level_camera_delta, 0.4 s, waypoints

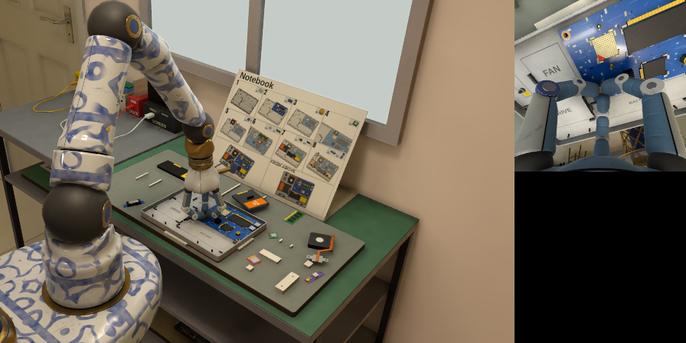R -84 778 1100, 7 100 0, 1 0 -100, 6, tips 0 -10 132, 12 3 133, -7 9 132. Base. Camera 812, 3 50 86, 100 -7 0

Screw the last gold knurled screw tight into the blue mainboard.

R501500499504558500498t500515488i476497482m514481482 B500500500
